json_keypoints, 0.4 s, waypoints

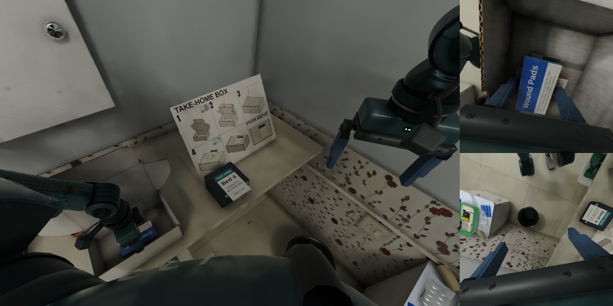R 396 -131 364, 0 0 -100, 0 100 0, 110. L 232 363 39, 0 -1 -100, 57 82 -1, 70. Base. Head 19 46. Camera 106 27 634, 66 23 -72, 33 -94 0
{"right": {"points": [395.8, -130.6, 484.1, 395.6, -195.6, 364.1, 395.7, -65.6, 364.2]}, "left": {"points": [231.6, 364.2, 159.2, 257.3, 400.4, 38.9, 206.1, 326.0, 39.4]}, "base": [0.0, 0.0, 0.000], "head": [0.334, 0.800]}

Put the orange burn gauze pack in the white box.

{"right": {"points": [395.7, -130.7, 484.1, 395.6, -195.6, 364.1, 395.7, -65.6, 364.2]}, "left": {"points": [232.9, 363.4, 160.7, 258.8, 399.7, 40.5, 207.5, 325.3, 40.9]}, "base": [0.0, -0.1, 0.000]}
